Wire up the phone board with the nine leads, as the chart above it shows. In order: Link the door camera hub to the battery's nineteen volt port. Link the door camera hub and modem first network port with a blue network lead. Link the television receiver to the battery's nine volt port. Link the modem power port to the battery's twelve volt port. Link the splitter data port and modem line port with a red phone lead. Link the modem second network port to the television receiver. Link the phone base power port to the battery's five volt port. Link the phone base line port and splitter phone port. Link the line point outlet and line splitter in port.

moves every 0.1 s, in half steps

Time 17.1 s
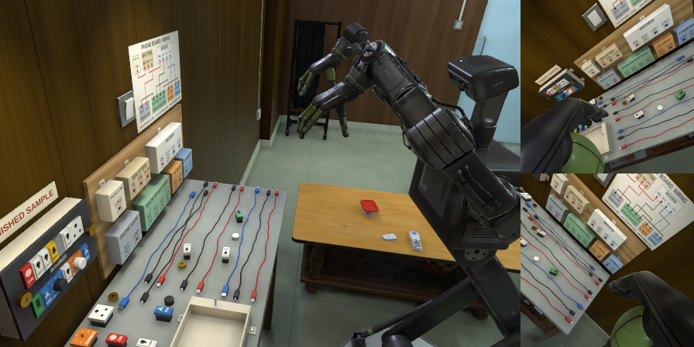C527 R557585575500600501400500499096t515488623i521606624m504606625r487607622l472604602e628587609 L546586482500600500600500502096t515512623i521394624m504394625r487393622l472396602e584558408

R502498498 L502498498
R502492498 L502492498
R504478497e500482500 L504480497e500482502
R504464497e502468502 L504466497e500466500
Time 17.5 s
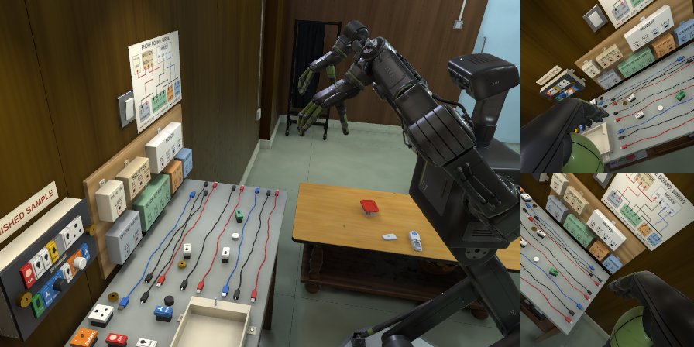C527 R557582575500600500400500499096t515488623i521606624m504606625r487607622l472604602e628585609 L546583482500600500600500502096t515512623i521394624m504394625r487393622l472396602e584557409

R503462496e502464502 L504462497e498460500
R502474498e500476502 L501474496e498472500
L502488498
R502496498
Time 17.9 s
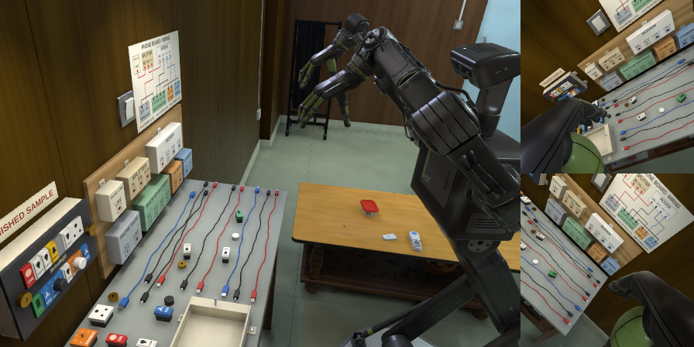C527 R556578575500600500400500499096t515488623i521606624m504606625r487607622l472604602e628579609 L546579482500600500600500502096t515512623i521394624m504394625r487393622l472396602e584551408

hold
hold
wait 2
Li499500500m500510500r500504501
Li497500500m500534493r500524499l501512505
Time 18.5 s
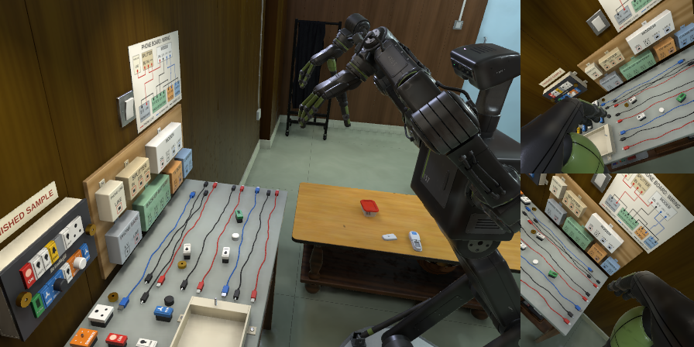C527 R556578575500600500400500499096t515488623i521606624m504606625r487607622l472604602e628579609 L546579482500600500600500502096t515512623i521394624m504396625r487394622l472396602e584551408

Li495500500m501555471r501558481l505543504
Li495500500m502549457r502559455l507563480
Lm502527462r502538451l505550456
Lm501508480r502511468l503522458
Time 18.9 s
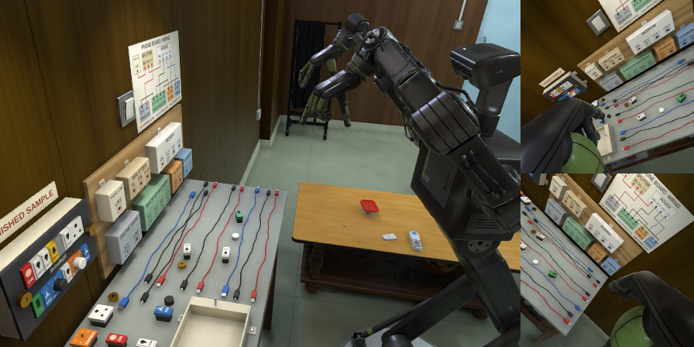C527 R556578575500600500400500499096t515488623i521606624m504606625r487607622l472604602e628579609 L546579482500600500600500502072t515512623i515395624m506455585r489459582l478460585e584551408

Lm500502492
Lm500500495l500498493
Lm500500496r500500498l500499496
Lr500499495
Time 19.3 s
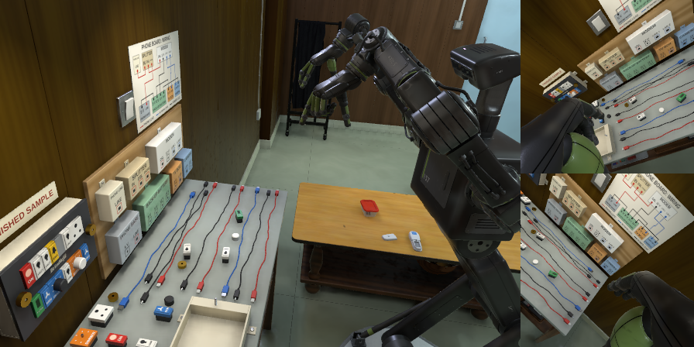C527 R556578575500600500400500499096t515488623i521606624m504606625r487607622l472604602e628579609 L546579482500600500600500502072t515512623i515395624m506456575r490461570l479461562e584551408

hold
Ri499500500m500490500r500497501 Lr500500498
Ri497500500m500466493r500476499l501488505
Ri495500500m501445471r501442481l505457504
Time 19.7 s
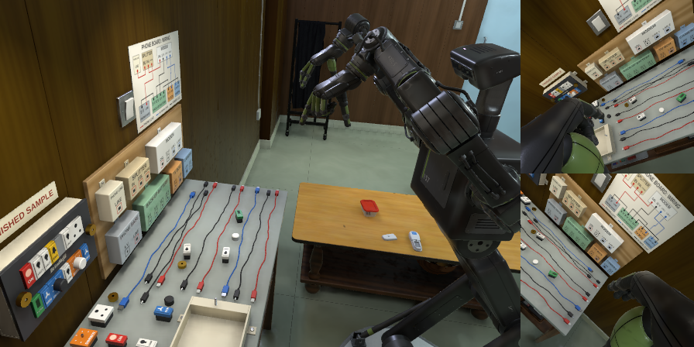C527 R556578575500600500400500499096t515488623i520606624m504593625r487599623l472602604e628579609 L546579482500600500600500502072t515512623i515395624m506457575r490460567l479461560e584551408

Ri495500500m502451457r502440455l507437480
Rm501473462r502462451l505450456
Rr501489467l503478458
Rm501497492
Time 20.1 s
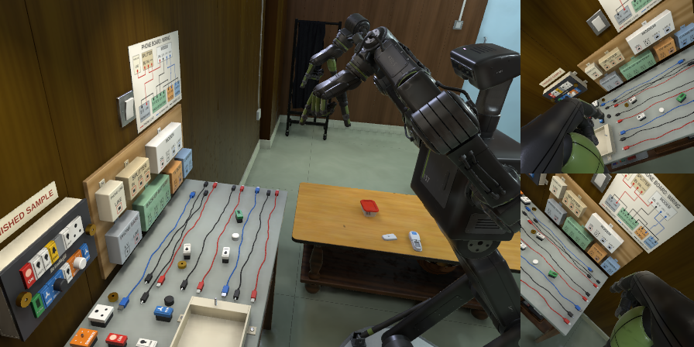C527 R556578575500600500400500499072t515488623i515605624m506544582r489540576l478537575e628579609 L546579482500600500600500502072t515512623i515395624m506457575r490460567l479461560e584551408

Rm501500495r501500497l500502493
Rm500500496r501500498l500501496
Rr501500498
Rm500500499r500501497
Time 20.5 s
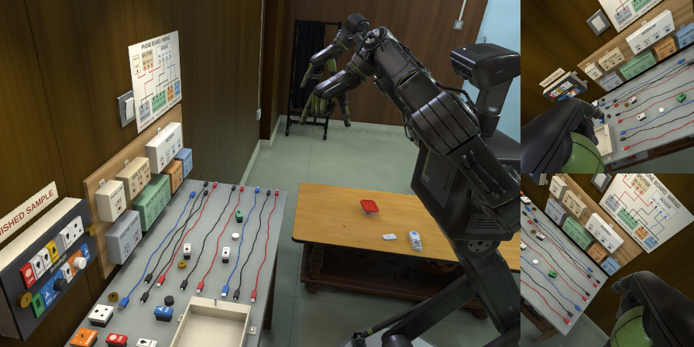C527 R556578575500600500400500499072t515488623i515605624m506543575r490539569l478539561e628579609 L546579482500600500600500502072t515512623i515395624m506457575r490460567l479461560e584551408

L500502498500502500500
L498506498500506500500
Rr500500499 L494512501498512500500e484520498
L490516503498516502500e478530499
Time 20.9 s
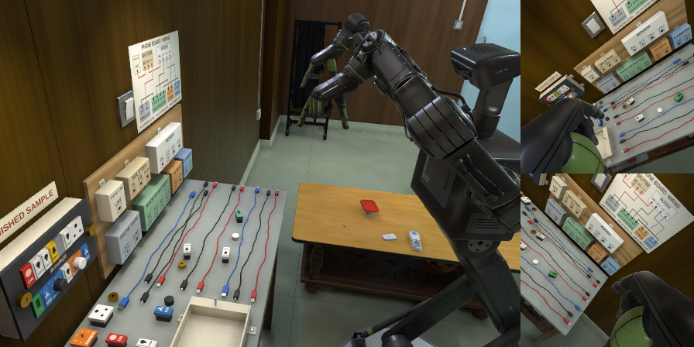C527 R556578575500600500400500499072t515488623i515605624m506543575r490540566l478539560e628579609 L544581483500600499600500496072t515512623i515395624m506457575r490460567l479461560e583553408

L486520504498520502500e473538498
L484524502498522502500e471544494
L482528502498526502500e469550494
R504498497 L478532503499528504500e469558492
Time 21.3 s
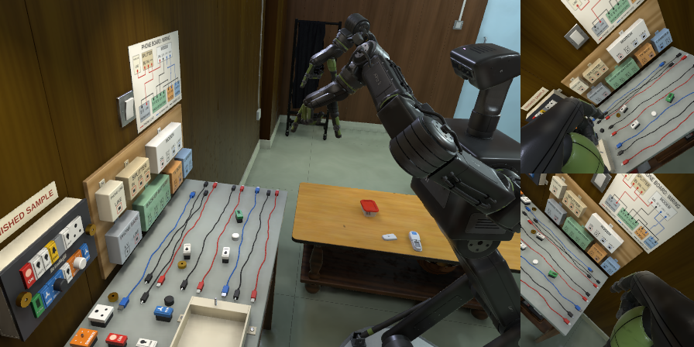C527 R556578575500600500400500499072t515488623i515605624m506543575r490540566l478539560e628579609 L541586484499600498598501481072t515512623i515395624m506457575r490460567l479461560e577562407

L476536501499530506500e469568492
L474538501499530508500e468576490
L469542498501530508500e470584490
L467544492501530510500e475590491
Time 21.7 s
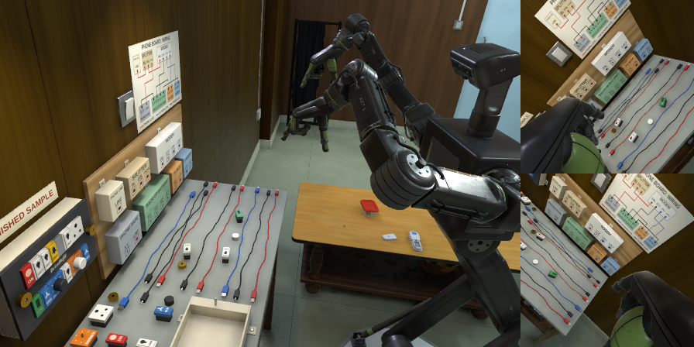C527 R557578575500600500400500499072t515488623i515605624m506543575r490540566l478539560e628579609 L533596484492600499590506457072t515512623i515395624m506457575r490460567l479461560e570578404

L464546487500530514500e481596490
L463548483500526518500e488602485
L463550477498522518500e494604487
L459554467496520519500e502606488
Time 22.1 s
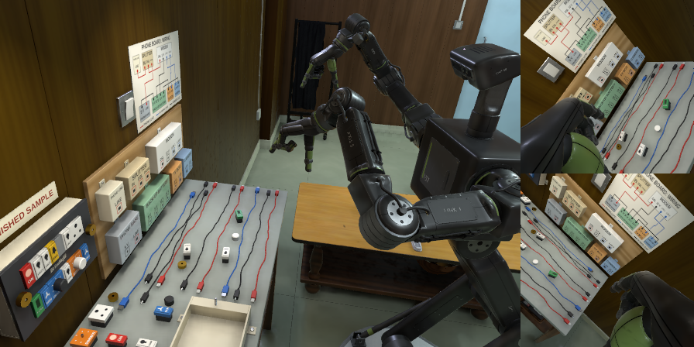C527 R556578575500600500400500499072t515488623i515605624m506543575r490540566l478539560e628580609 L525605481481598500580515442072t515512623i515395624m506457575r490460567l479461560e567600401

L458556459497516521500e512610484
L459558449495512523500e520608485
L462562441491508521500e528606486
L465568432487504522500e537602487
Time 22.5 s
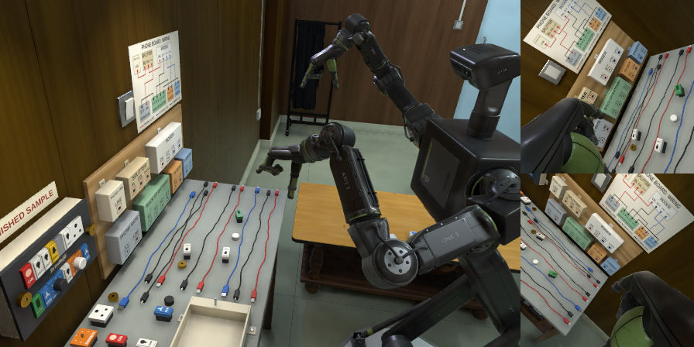C527 R556578575500600500400500499072t515488623i515605624m506543575r490540566l478539560e628580609 L514620469465594497570525433072t515512623i515395624m506457575r490460567l479461560e571623398

L468568426485500520500e543596488
L473570421480498519500e549590487
L480570414478496517500e553582489
L488568409476494515500e557576488
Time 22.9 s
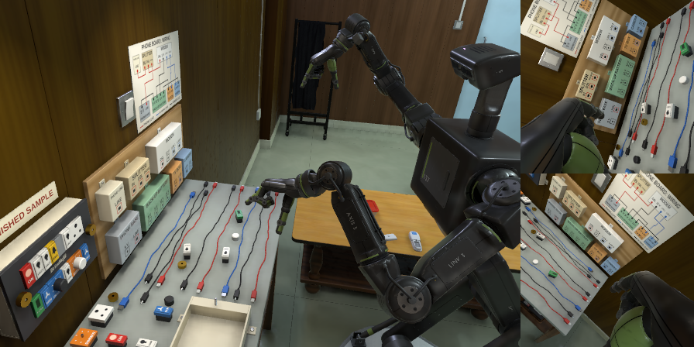C527 R557578575500600500400500499072t515488623i515605624m506543575r490540566l478539560e628580609 L509634453454588486568524431072t515512623i515395624m506457575r490460567l479461560e582643395

L496566410474492514500e557566488
L502564411473492510500e557558490
L507556414473492508500e556550493
L511552418473492506500e554542493
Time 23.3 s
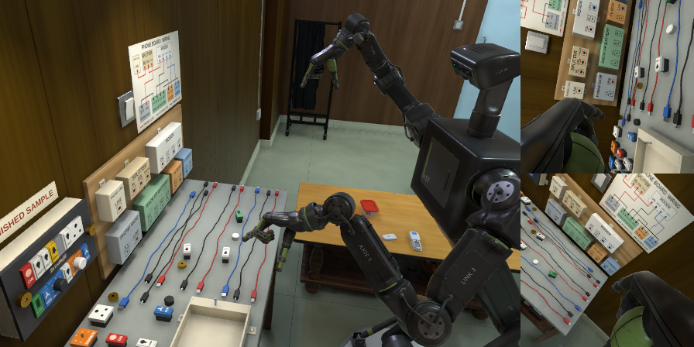C527 R557578575500600500400500499072t515488623i515605624m506543575r490540566l478539560e628580609 L508649431449578464571515431072t515512623i515395624m506457575r490460567l479461560e595656393

L514546423472492504500e549536491
L515540431476494503500e544530494
L516532441480494501500e538524495
L516524453482494500500e530518496
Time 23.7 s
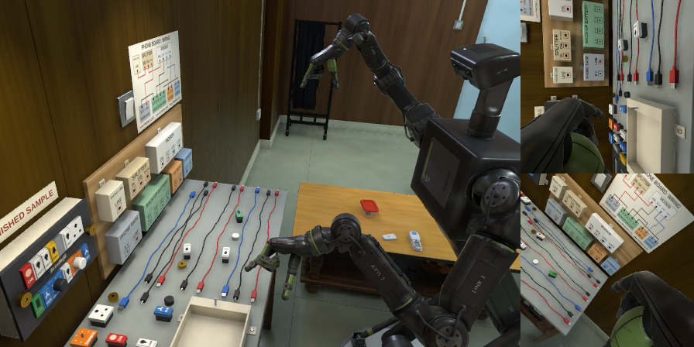C527 R557578575500600500400500499072t515488623i515605624m506543575r490540566l478539560e628580609 L512657417450570449574504433072t515512623i515395624m506457575r490460567l479461560e605663391

L513518464486496500500e524512497
L510512472490498499500e516508498
L508506485e510504499
L503502494
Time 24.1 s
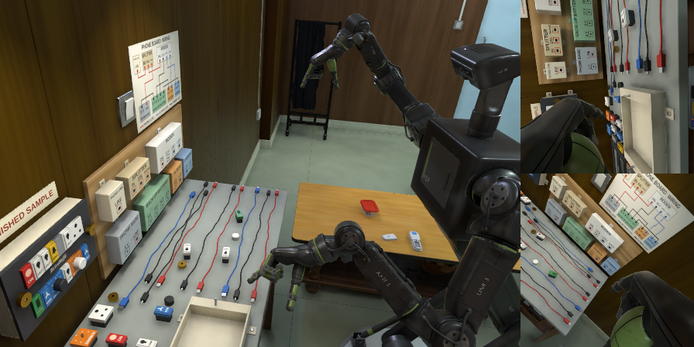C527 R557578575500600500400500499072t515488623i515605624m506543575r490540566l478539560e628580609 L513659412451567444575500433072t515512623i515395624m506457575r490460567l479461560e609665390

hold
L502498498
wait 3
L504496497
hold
hold
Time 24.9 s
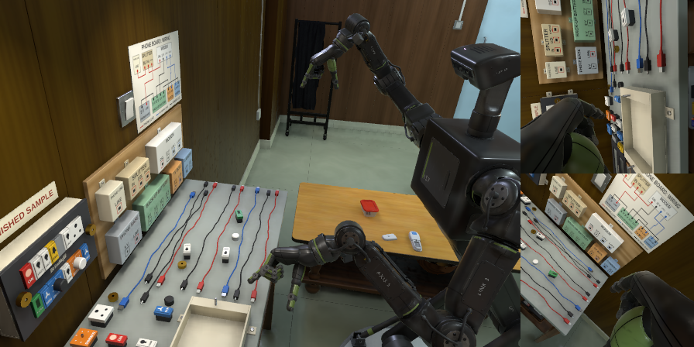C527 R556578575500600500400500499072t515488623i515605624m506543575r490540566l478539560e628580609 L513659412451567444575500434072t515512623i515395624m506457575r490460567l479461560e609664390

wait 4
R499498496498500502500
R497498494493500505500
R495498493489502508500
R492498489485502510500
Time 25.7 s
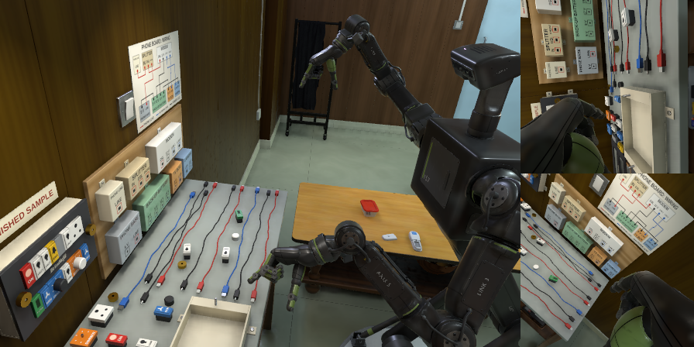C527 R555578574497600496400497499072t515488623i515605624m506543575r490540566l478539560e628581609 L513659412451567444575500434072t515512623i515395624m506457575r490460567l479461560e609664390

R490498487482502513500e517512506
R488496485478502513500
R486492484474502516500
R483492480468500518500
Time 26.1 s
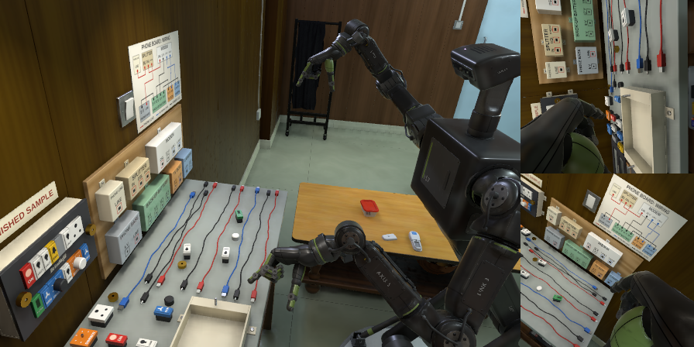C527 R552578571487597480401487502072t515488623i515605624m506543575r490540566l478539560e631584611 L513659412451567444575500434072t515512623i515395624m506457575r490460567l479461560e609664390

R481490478464500519500e517528508
R483486476458502520500e521530507
R484478474453502522500e521536507
R484472474449500523500
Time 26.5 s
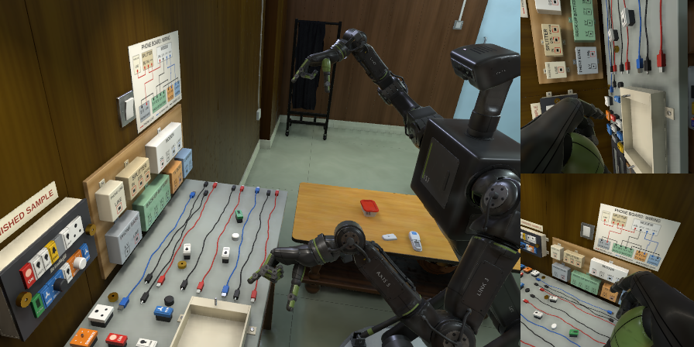C527 R547575565473584452404474509072t515488623i515605624m506543575r490540566l478539560e635591612 L513659412451567444575500434072t515512623i515395624m506457575r490460567l479461560e608665390

R485466476445500524500
R487462478439500524500
R491454481433498525500
R498448484429496524500e504558499 Le500500500
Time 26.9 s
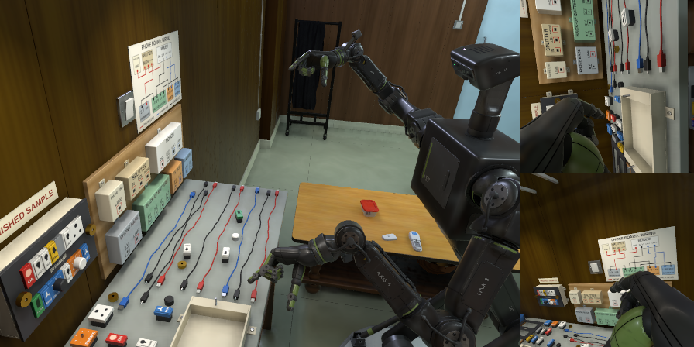C527 R543565559462549421409465522072t515488623i515605624m506543575r490540566l478539560e638601613 L513659412451567444575500434072t515512623i515395624m506457575r490460567l479461560e609665390

R501444492424494522500e496560497
R506440497423492524500e495562495
R507442509418490523500e491564491
R511444519414488522500e484564488
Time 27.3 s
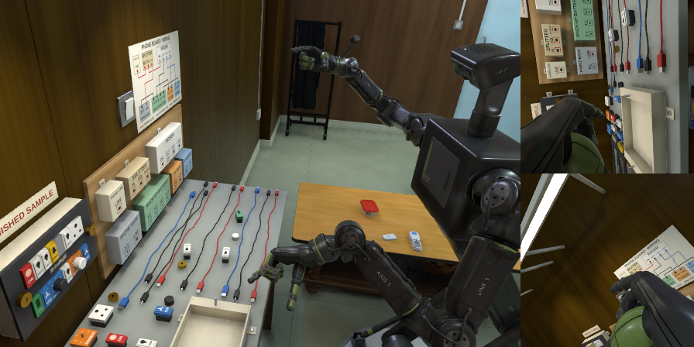C527 R544551559464491407413467537072t515488623i515605624m506543575r490540566l478539560e637614612 L513659412451567444575500434072t515512623i515395624m506457575r490460567l479461560e609664390

R514448528412484520500
R515458536412482520500
R514468543412482518500
R510480547409480516500
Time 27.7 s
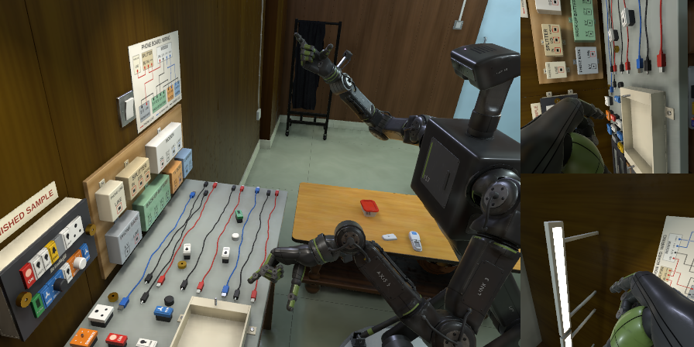C527 R546541567478438425412480542072t515488623i515605624m506543575r490540566l478539560e631628608 L513659412451567444575500434072t515512623i515395624m506457575r490460567l479461560e609664390

R507494550411478514500e460550473
R502510546411476514500e456544470
R495522541413476512500e451540468
R490534532416476509500e447536465
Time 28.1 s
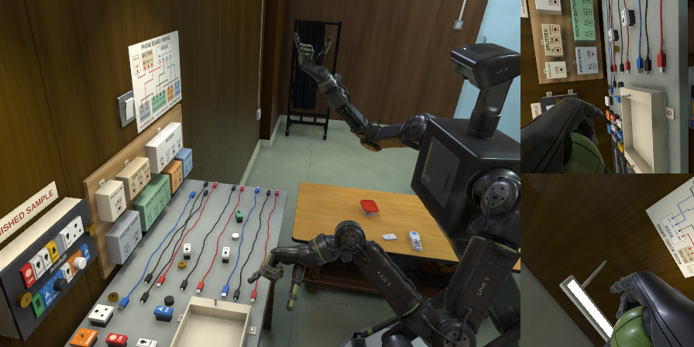C527 R547541581497401486405499532072t515488623i515605624m506543575r490540566l478539560e622637602 L513659412451567444575500434072t515512623i515395624m506457575r490460567l479461560e609664390

R485546520420476507500e445532463
R481556509422476504500e444526461
R477560495426476502500e444520459
R462578485425472496500e448520457
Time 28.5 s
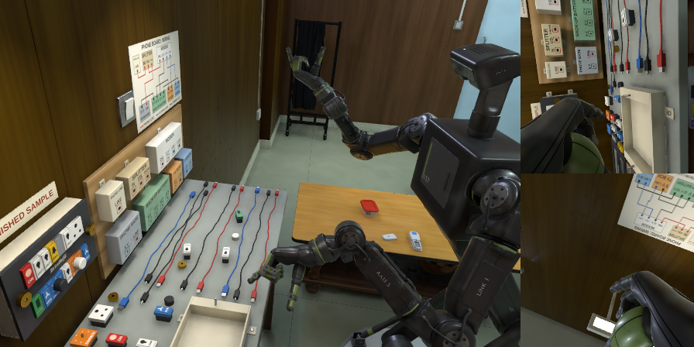C527 R542553586497409542401509511072t515488623i515605624m506543575r490540566l478539560e610643594 L513659412451567444575500434072t515512623i515395624m506457575r490460567l479461560e609664390

R423626480417458483500e459532451
R393674468408450474500e475544447
R394694450405452468500e483544446
R416690431409460466500e487540449
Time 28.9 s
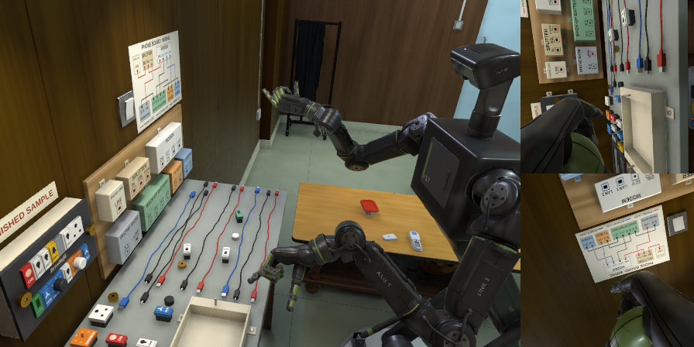C527 R521589581464456582407519469072t515488623i515605624m506543575r490540566l478539560e604651583 L513659412451567444575500434072t515512623i515395624m506457575r490460567l479461560e609664390

R441680423417466467500e496538456
R460666425425474470500e505536461
R476648429432480471500e509532464
R488632429437484470500e510528468
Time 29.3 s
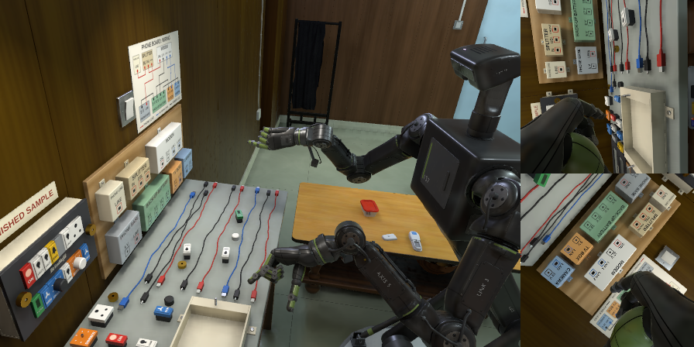C527 R510628565443516581420513441072t515488623i515605624m506543575r490540566l478539560e604659574 L513659412451567444575500434072t515512623i515395624m506457575r490460567l479461560e609665390

R499614430444488473500e508524473 L502498500498500500500
R505596435452492476500e509520475
R510580442459496477500e509516479
R512562452465496482500e506512481
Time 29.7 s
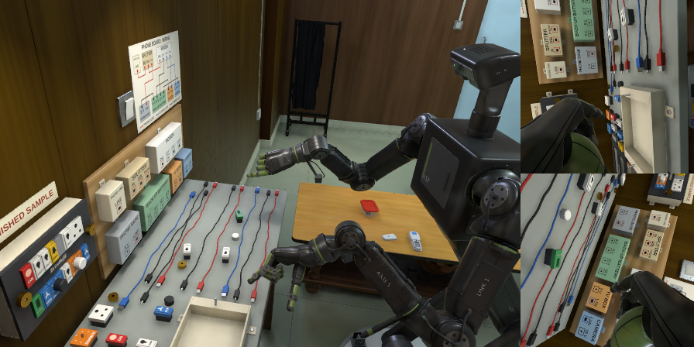C527 R510652550445554564426504433072t515488623i515605624m506543575r490540566l478539560e606664568 L513659412451566444575499434072t515512623i515395624m506457575r490460567l479461560e609664390

R511548462474498485500e506512485
R508532473483498490500e503508490 L502498500
R506516483489498493500
hold
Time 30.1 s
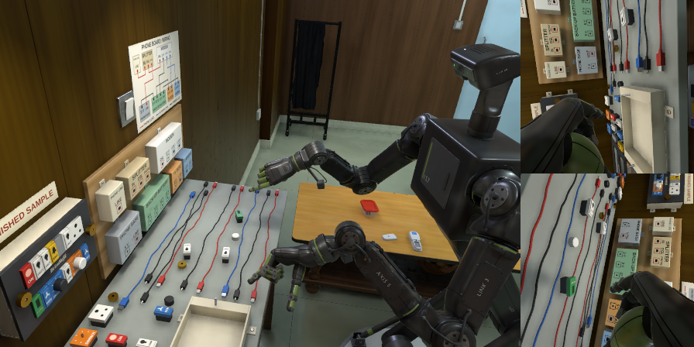C527 R511660543449567554427500432072t515488623i515605624m506543575r490540566l478539560e607666566 L513659412451566444575499434072t515512623i515395624m506457575r490460567l479461560e609665390

R502498500
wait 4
R504496501
hold
R504496499
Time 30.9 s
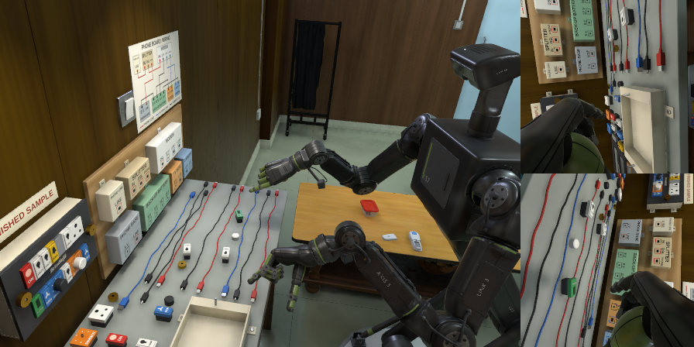C527 R512660543449567554427500432072t515488623i515605624m506543575r490540566l478539560e607666566 L513659411451566444575499434072t515512623i515395624m506457575r490460567l479461560e609665390

hold
hold
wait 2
B502499499
B508496496
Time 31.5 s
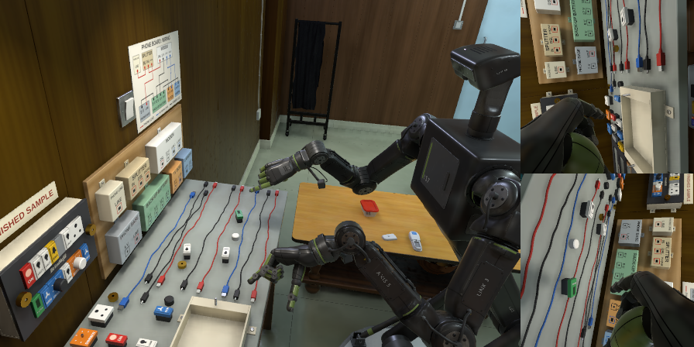C527 R512660543449567554427500432072t515488623i515605624m506543575r490540566l478539560e607666566 L513659412451566444575499433072t515512623i515395624m506457575r490460567l479461560e608665390

B518490491
B529484486
B539478481
B547474478
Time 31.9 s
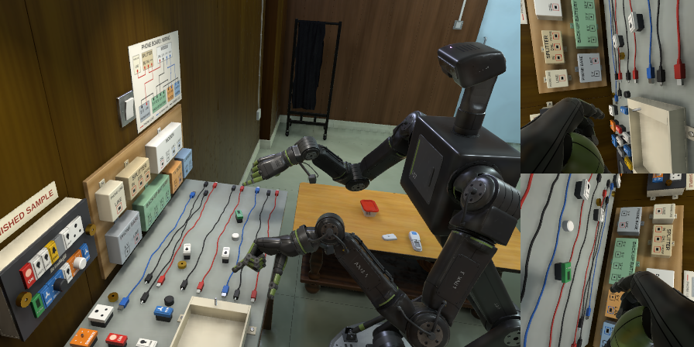C527 R504659554451567556424500434072t515488623i515605624m506543575r490540566l478539560e599666574 L500659423448566446572500431072t515512623i515395624m506457575r490460567l479461560e593665398

B551471475
B553469474
B553469474
B552471475
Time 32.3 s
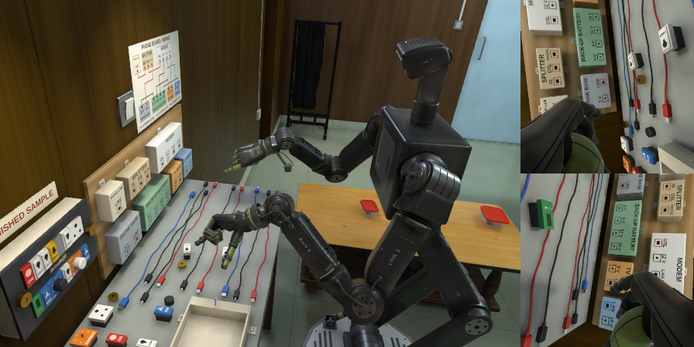C527 R488660576455567559420500440072t515488623i515605624m506543575r490540566l478539560e584666591 L476659445445567449567499426072t515512623i515395624m506457575r490460567l479461560e565664416

B547474477
R504496499 B541477480
B532482484
B522488489
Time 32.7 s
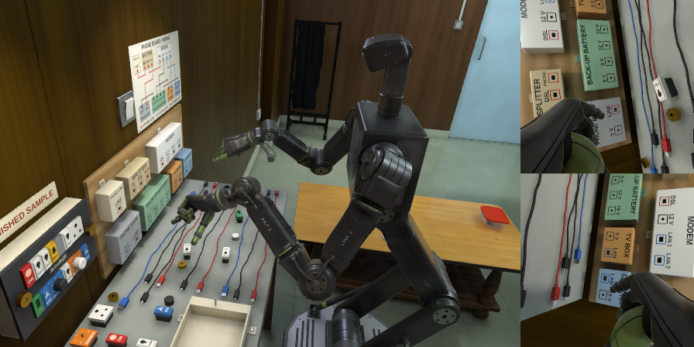C527 R475660598459567562416500445072t515488623i515605624m506543575r490540566l478539560e573666605 L454659468442566453562499422072t515512623i515395624m506457575r490460567l479461560e543665431

B511494494
hold
hold
hold
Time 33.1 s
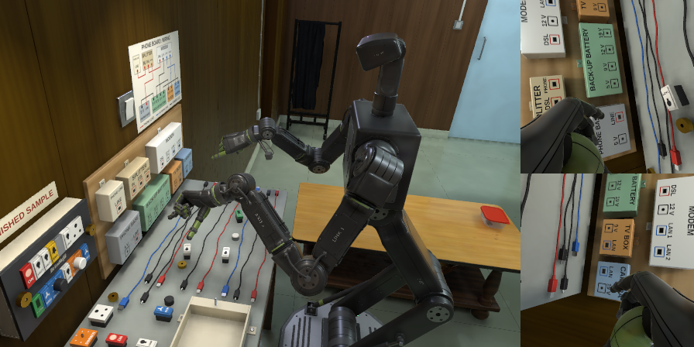C527 R474660602460567562416499446072t515488623i515605624m506543575r490540566l478539560e572666607 L451659473441566454561499421072t515512623i515395624m506457575r490460567l479461560e540665434

hold
hold
hold
hold
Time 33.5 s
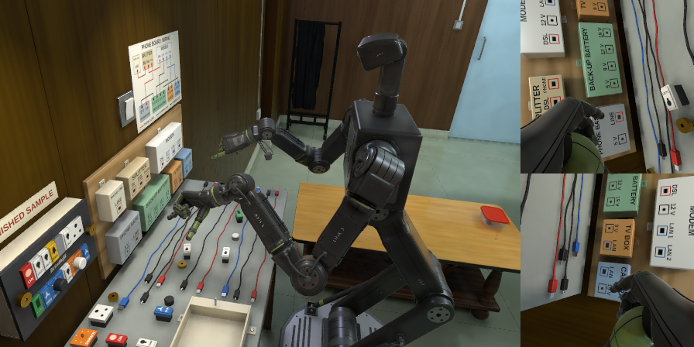C527 R473660603460567562416500446072t515488623i515605624m506543575r490540566l478539560e571666607 L450659473441566454561499421072t515512623i515395624m506457575r490460567l479461560e540664434

hold
hold
hold
hold
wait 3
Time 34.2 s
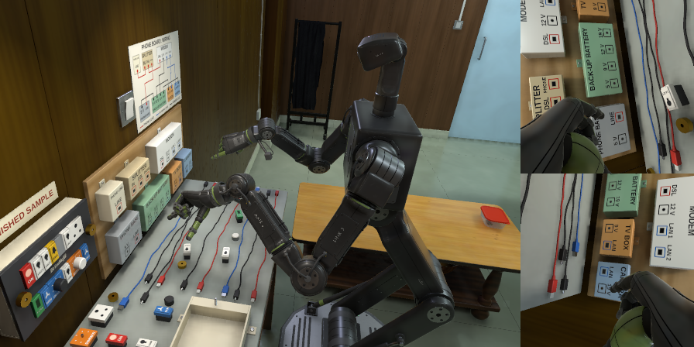C527 R473660603460567562416500446072t515488623i515605624m506543575r490540566l478539560e571666607 L450659473441566454561499421072t515512623i515395624m506457575r490460567l479461560e540665434

hold
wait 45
R496502495500504500500t500503501i500498501 L499502504500496500500t500497501i500502501
R490508489500510500500t500505502i500490502 L494508508500490500500t500495502i500510502
R480516479500516500500i500490503l500500499 L486516515500482500500i500510503r500500499l500500499
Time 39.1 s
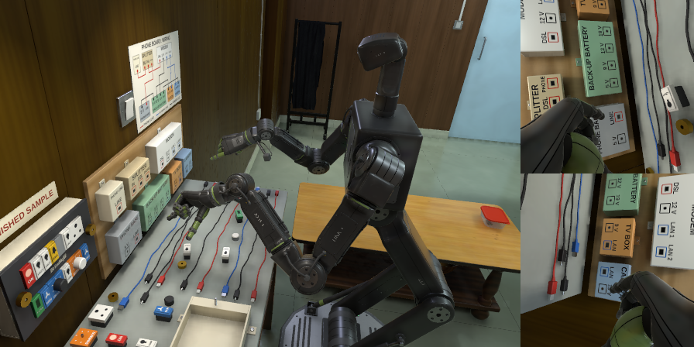C527 R472661602462567564414500449068t515490624i515602625m506543575r490540566l478539560e570666605 L450660474443566452564499423068t515510624i515398625m506457575r490460567l479461560e539665436

R472522472500524500500t500519504i501477503m500500497r500500498l501500498 L480522521500476500500t500481504i501523503m500500497r500500497l500500498
R465528463500530500500t500510500i500492499m500501500r499500500l501500500 L475528527501470502500t500490500i500508499m500500499r500499500l501500500
R459530459500534500500t500509499i500495498m500500501r500500501e451496440 L472532530501466502500t500491499i500505498
R458532457500534500500i500500498r500500501l500500501e444482458 L470532531500464500500i500500498m500500501r500500501l500500501
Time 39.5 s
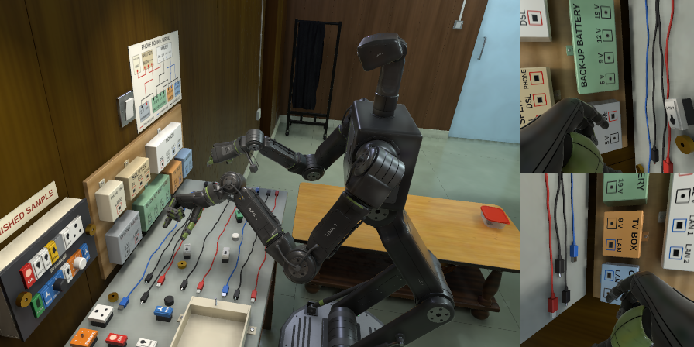C527 R465667595477568570405500469046t515504626i515586626m506544574r490540566l479539560e561667593 L445667479454566441579499438046t515496626i515414626m506457573r490460566l479461560e536667449

R458532463500534500500t500506499i500490500e441472469 L470532529500464500500t500494499i500510500m500500501e470488563
R459530478502536499500t500510500i500488500e440466471 L466530520501464502500t500490500i500512500e464476544
R460526492503536501500t500512500i500488500e442462471 L464526506501464502500t500488500i500512500e458466533
R463524510501534502500t500510500i500488500e453466471 L461524492501466502500t500490500i500512500e456462525
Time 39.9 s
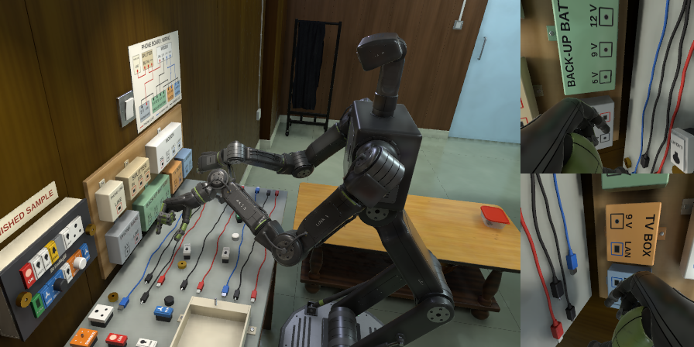C527 R456674590496567574400500495031t515513625i515575626m506543575r490540566l479539560e548660586 L438674482472566431592500462031t515487625i515425626m506457574r490460566l479461560e529662460

R468522525498530501500t500509500i500495500 L462522481500468500500t500491500i500505500e458462520
R478522528498524501500t500509500i500494500 L467520477500474500500t500491500i500506500e468468517
R485520524500516500500t500503500i500494499m500500499 L477518480501482502500t500497500i500506499
R492516515500508500500t501515496i502480494m500500497r500500498l500500498 L488516489501490502500t501485496i502520494m500500498r500499498l500500498
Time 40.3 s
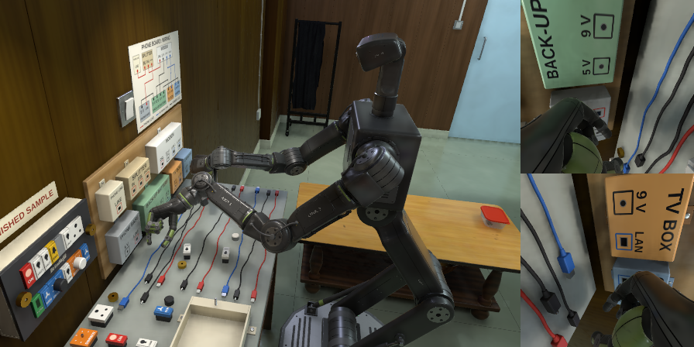C527 R451679595509568573401500513018t515523625i516568626m506543575r490540566l479539560e542655581 L431678478485566426598500480018t515477625i516432626m506457574r490460566l479461560e522656464

R498512507501504502500t500504500i499500500m500500499r500501500l500500499 L496512495t500496500i499500500m500499500r499500500l501500500
Rt501511498i501493498m500500499r500500499 Lt501489498i501508498m500500499r500500499l500500499
Rt499497502i498510503m500500502r500500501l500500501 L502500499t499503502i498490503m500500501r500500501l500500501
Rt499497501i499506501 Lt499503501i499494501
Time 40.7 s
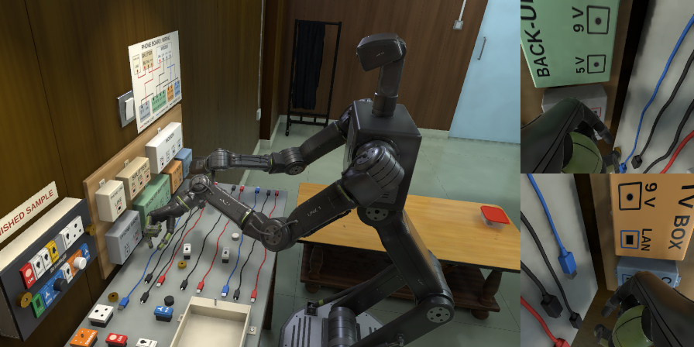C527 R450682596511567573401500515004t516532623i516559624m506543573r490540565l478539559e541655581 L430681477487566426598500483004t516468623i516441624m506456573r490460565l478461559e522655464

Lm500500501
hold
hold
hold
L503496503
